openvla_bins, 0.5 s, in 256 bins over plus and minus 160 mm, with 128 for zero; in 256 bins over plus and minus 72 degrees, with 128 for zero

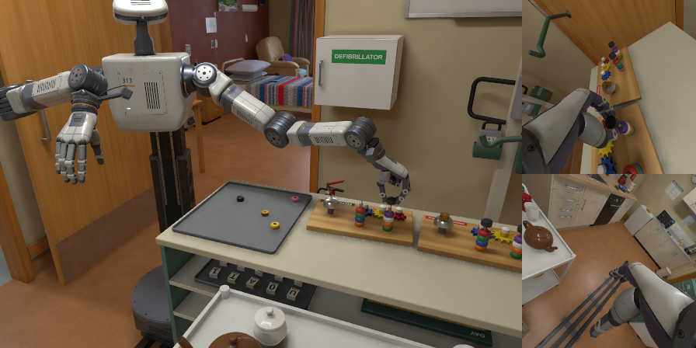R -422 -13 936, 2 92 39, -4 39 -92, 96, tips 15 -12 123, 21 106 124, 4 106 125, -13 107 122, -28 104 102. L 388 72 1122, 2 92 39, -99 -2 11, 20, tips 15 -28 124, 24 -63 126, 6 -64 125, -10 -43 56, -22 -42 51. Base. Camera 640, -2 -92 -39

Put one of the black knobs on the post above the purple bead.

128 128 128 128 128 128 255 128 128 128 128 128 128 128 128 128 128 128 128 128 128 128 128 133 130 128 128 128 14 128 128 128 128 128 128 128 128 128 128 128 128 128 128 128 128 128 128
